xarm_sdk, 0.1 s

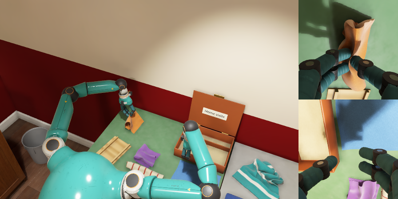R 428 -376 178, 17 0 -98, -98 4 -17, 31, tips 0 -25 145, 12 23 146, -12 23 146. L 612 88 100, 1 -19 -98, -3 -98 19, 0, tips 0 11 146, 12 -4 147, -12 -5 146. Base. Camera -461 -559 1336, 68 32 -66, 43 -90 0
right.set_servo_cartesian([427.6, -376.1, 177.9, -170.1, 0.3, -92.1])
right.set_gripper_position(206)
right.move_thumb(0.0, -24.5, 145.2)
right.move_index(11.5, 23.4, 146.5)
right.move_middle(-11.5, 22.8, 146.3)
left.set_servo_cartesian([612.2, 87.5, 100.0, 168.9, -0.8, -1.4])
left.set_gripper_position(0)
left.move_thumb(0.0, 11.0, 145.8)
left.move_index(11.5, -4.1, 147.3)
left.move_middle(-11.5, -4.5, 146.4)
base.move(0.0, 0.0, 0.0)

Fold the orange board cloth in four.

right.set_servo_cartesian([427.4, -375.8, 177.8, -170.0, 0.3, -92.1])
right.set_gripper_position(208)
right.move_thumb(0.0, -24.2, 145.6)
right.move_index(11.5, 23.1, 146.4)
right.move_middle(-11.5, 22.9, 146.3)
left.set_servo_cartesian([611.6, 102.2, 128.8, 174.9, -0.8, -4.5])
left.move_thumb(0.0, -7.4, 137.0)
left.move_index(11.5, 11.0, 139.9)
left.move_middle(-11.5, 7.9, 140.3)
base.move(-0.1, -0.1, 0.0)
